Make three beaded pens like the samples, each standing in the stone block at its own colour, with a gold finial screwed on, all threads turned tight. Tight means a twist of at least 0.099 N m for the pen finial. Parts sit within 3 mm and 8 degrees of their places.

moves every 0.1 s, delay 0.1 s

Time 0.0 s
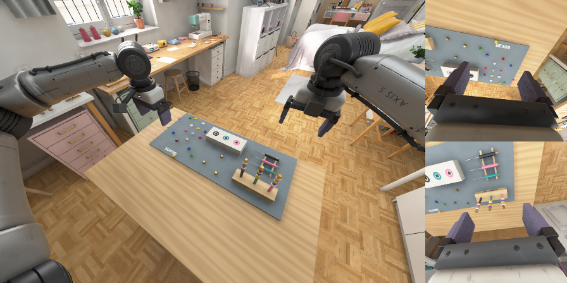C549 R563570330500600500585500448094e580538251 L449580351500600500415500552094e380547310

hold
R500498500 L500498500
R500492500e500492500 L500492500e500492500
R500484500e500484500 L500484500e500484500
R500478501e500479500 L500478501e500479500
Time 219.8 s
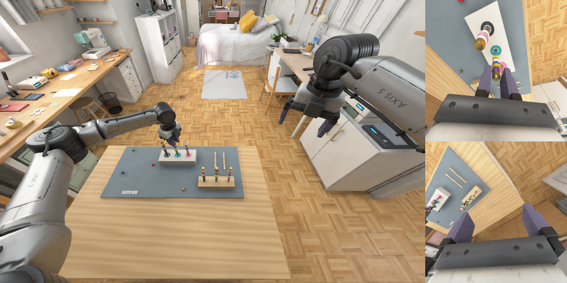C549 R564574328500600500585500447094e580542250 L451640369500600501533499595021e387584318

L500501500499444500500
L500500500500445500500e501499501
L500500500500445500500
L500499500500444500500
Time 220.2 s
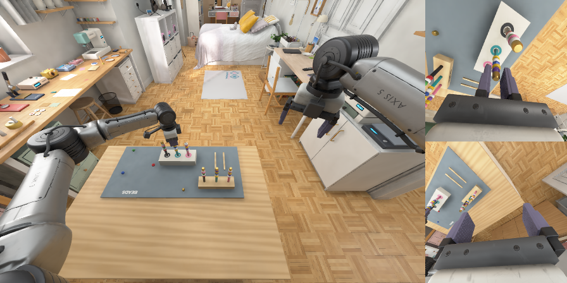C549 R564575328500600500585500447094e580543250 L451640369500600500452500588021e387585318

L500500500500444500500
L500500500500445500500
L500500500500445500500e500499500
L500500500500444500500
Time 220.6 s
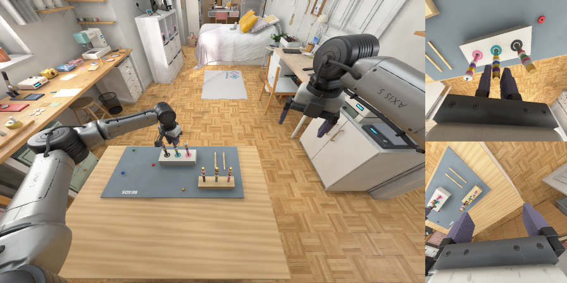C549 R564575328500600500585500447094e580543250 L451640369500600500403500523021e387586318

L500500500500445500500
L500500500499445500500
L500500500500445500500e500499500
L500500500500444500500
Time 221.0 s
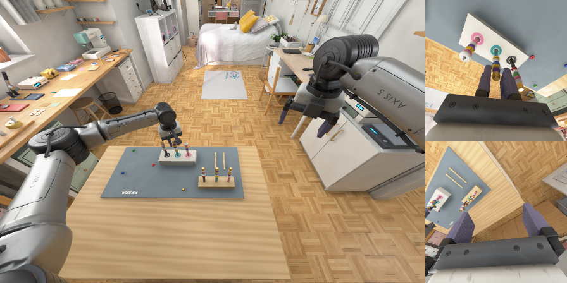C549 R564575328500600500585500447094e580543250 L451640369500600500417500444021e388586318

L500500500500444500500
L500500500500445500500
L500500500500445500500e500500500
L500500500500445500500
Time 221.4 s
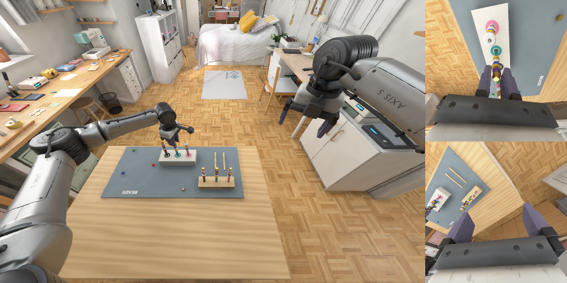C549 R564575328500600500585500447094e581543250 L451640369500600500487500401021e387587318

L500500500500457500500
L500500499500479500500
hold
hold
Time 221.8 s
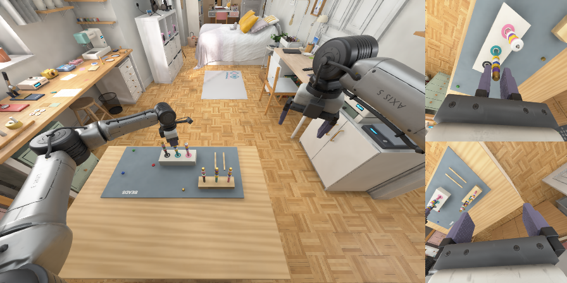C549 R564575328500600500585500447094e581543250 L451640369500600500536500407021e387587318

L500500501500501500479
hold
L500500500500500500500
hold
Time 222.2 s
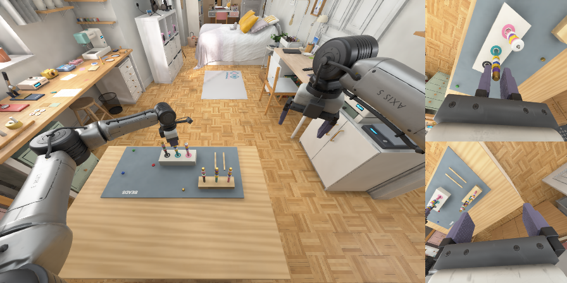C549 R564575328500600500585500447094e581543250 L451640369500600500535500406021e387587318

hold
hold
hold
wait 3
L500500500500523500500
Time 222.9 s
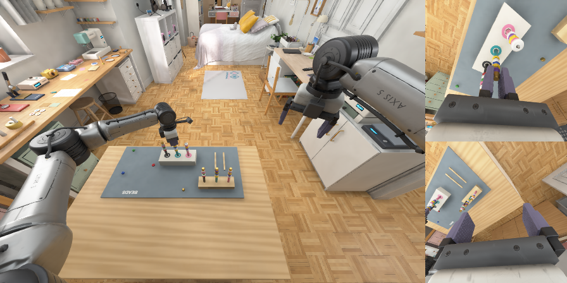C549 R564575328500600500585500447094e581543250 L451640369500600500535500407013e387587318

L500500500500546500500e501498501
L500500500500555500500
L500500500500555500500
L500500500500555500500e501497501
